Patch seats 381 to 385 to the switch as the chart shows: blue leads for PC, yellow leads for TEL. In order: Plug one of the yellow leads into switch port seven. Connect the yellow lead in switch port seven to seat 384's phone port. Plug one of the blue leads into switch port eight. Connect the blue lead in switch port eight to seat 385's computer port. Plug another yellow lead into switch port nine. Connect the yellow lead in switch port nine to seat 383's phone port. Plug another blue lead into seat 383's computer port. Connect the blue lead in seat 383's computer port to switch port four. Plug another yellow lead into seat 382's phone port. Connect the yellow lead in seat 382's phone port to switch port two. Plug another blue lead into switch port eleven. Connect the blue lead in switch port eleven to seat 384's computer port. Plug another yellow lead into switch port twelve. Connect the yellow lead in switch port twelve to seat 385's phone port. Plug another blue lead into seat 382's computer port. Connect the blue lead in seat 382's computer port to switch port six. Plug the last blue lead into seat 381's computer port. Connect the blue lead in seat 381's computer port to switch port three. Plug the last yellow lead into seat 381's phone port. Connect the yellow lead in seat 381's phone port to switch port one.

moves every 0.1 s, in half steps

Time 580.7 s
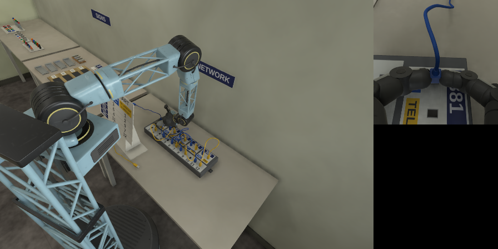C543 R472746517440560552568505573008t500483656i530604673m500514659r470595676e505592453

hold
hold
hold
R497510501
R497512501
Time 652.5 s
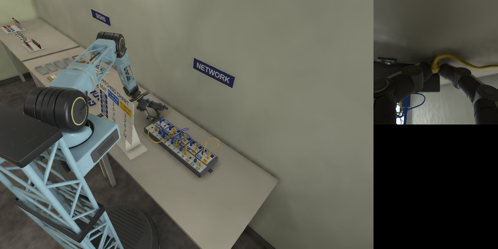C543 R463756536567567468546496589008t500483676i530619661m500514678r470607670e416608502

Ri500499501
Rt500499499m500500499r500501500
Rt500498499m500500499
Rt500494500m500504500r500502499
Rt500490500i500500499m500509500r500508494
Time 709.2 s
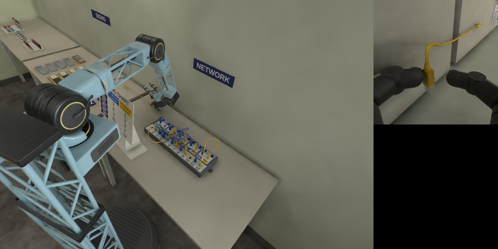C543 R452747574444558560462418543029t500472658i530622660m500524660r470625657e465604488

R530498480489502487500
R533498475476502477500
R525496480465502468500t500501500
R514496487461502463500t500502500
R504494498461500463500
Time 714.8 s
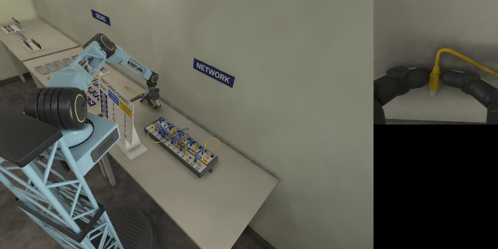C543 R453760571502600501428501569016t500479657i530621661m500517660r470618662e400614502

Rt500505500i500504496m500495500r500506495
hold
R500500500t500500501m500499500
Rt500500499i500499501m500498498r500500501
Rt500502498i500494505m500495497r500494505
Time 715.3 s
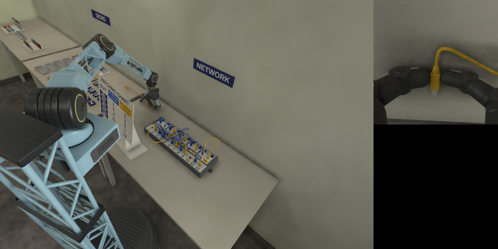C543 R453761571503600500428502569011t500481658i530624657m500515660r470624657e400614501

Rt500504497i500493506m500493496r500493506
Ri500492506m500494497r500490508
Rt500504499i500492506m500494498r500491507
Ri500492506r500492506
R502504497t500504499i500492506r500492506
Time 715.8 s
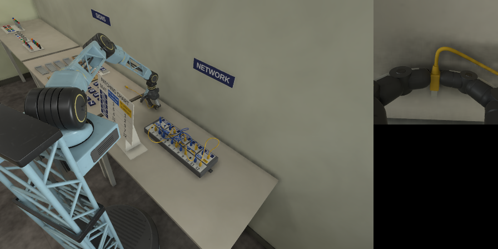C543 R453760572502600501428501569008t500482657i530617663m500514660r470615665e400613502

Rt500504499i500492505m500493497
R503506495497502498500i500492505
Ri500492505r500494504
Rt500505498i500492505m500492496
R502498497i500492505m500491495
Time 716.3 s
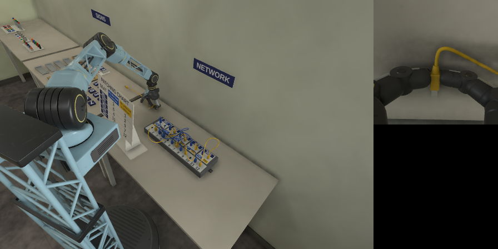C543 R453760572501600502428499570008t500483657i530613666m500514660r470612667e401613502

R502488497498500499500t500506498i500492505
R499462502505502507500i500492505m500490495
R493432508515502518500t500505498i500493504
R490416513525502529500i500493504
R487422514531502534500i500493504e609390487
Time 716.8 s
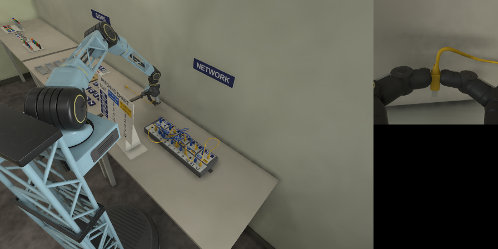C543 R451748573489599513430484570007t500483657i530602672m500514660r470604673e408596501

R485430517533504538500
R483434520535502539500i500495503
R479432525538502538500
R474428529538504538500
R471424534535504535500
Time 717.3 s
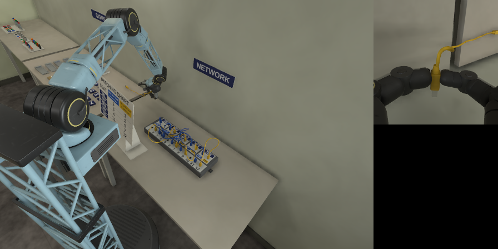C543 R445730580461581542444442559007t500483657i530595676m500514660r470604673e439578494

R467424536533504531500
R463426539530506527500
R461428540529506526500
R461430540527506525500
R462432538525506521500
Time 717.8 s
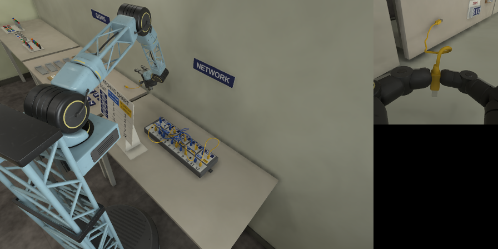C543 R435710590447556563463417543007t500483657i530595676m500514660r470604673e452573488

R461432540524506519500
R459430539524506519500
R458432540524506519500
R460432541524506519500
R460432541524506519500
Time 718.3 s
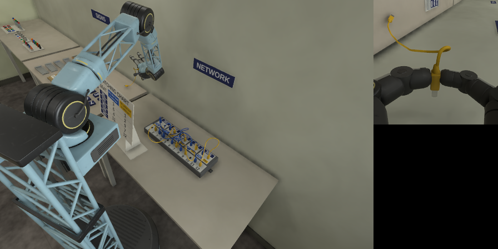C543 R424692601444533576480406526007t500483657i530595676m500514660r470604673e454571487

R459434539524506519500
R459434539524506519500
R458434540524506519500
R458434540526506520500
R456434539527508518500
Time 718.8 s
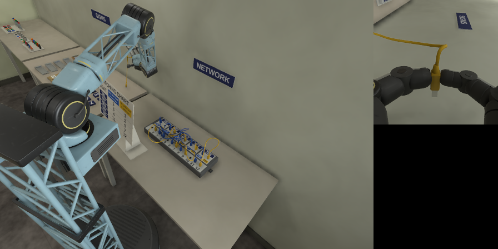C543 R413674612445507583497400506007t500483657i530595676m500514660r470604673e454574488

R456434539527508518500
R455432541526506520500
R458434540526506520500
R458436540527506518500
R464444534523506516500
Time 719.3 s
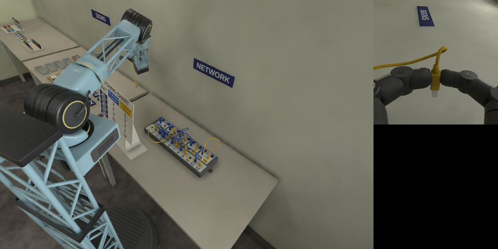C543 R402655623451479585512402483007t500483657i530595676m500514660r470604673e451582491

R469458526518506513500
R485474514511504509500
hold
hold
hold
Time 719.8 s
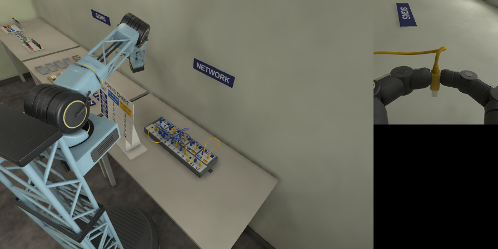C543 R398649627455469584518405474007t500483657i530595676m500514660r470604673e448586493

hold
hold
R501502498487498502500
R501506498476496502500
R503512495466496491500
